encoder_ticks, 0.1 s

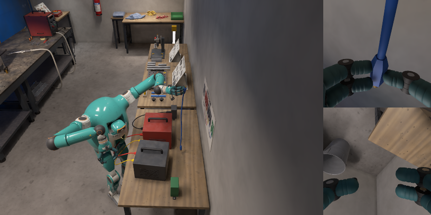R joints 103 89 -68 121 97 -91 -19, 423 -294 342, 33 -8 -94, 26 96 1, 43, tips 0 -30 130, 12 29 131, -12 29 131. L joints 124 90 -88 117 16 -63 6, 565 323 666, 94 18 29, -16 98 -9, 11, tips 0 16 130, 12 -13 132, -12 -12 132. Torso joints 484. Base. Camera 1375 -810 1565, -54 59 -60, 74 67 -1
3218,3057,1277,3422,3152,1007,1836,43,0,-30,130,12,29,131,-12,29,131,3459,3074,1047,3378,2230,1334,2113,11,0,16,130,12,-13,132,-12,-12,132,484,0,0,2048

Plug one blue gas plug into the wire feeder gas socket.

3218,3057,1277,3422,3152,1007,1836,43,0,-31,130,12,30,131,-12,29,131,3459,3073,1047,3378,2230,1334,2112,0,0,-5,112,12,8,115,-12,2,125,484,0,0,2048
